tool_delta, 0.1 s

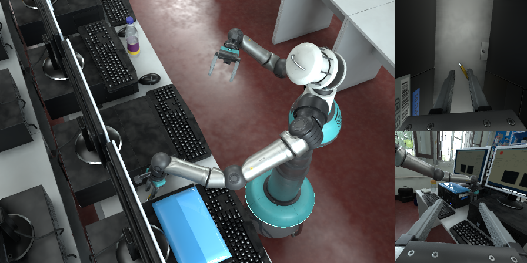R 134 1322 1180, -30 7 -95, -95 -4 30, 80. L -148 1563 760, -23 97 -7, -56 -8 83, 26. Camera 2374, 2 83 56, 100 -3 0

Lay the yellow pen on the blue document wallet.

R500500500 L491501527500501501500
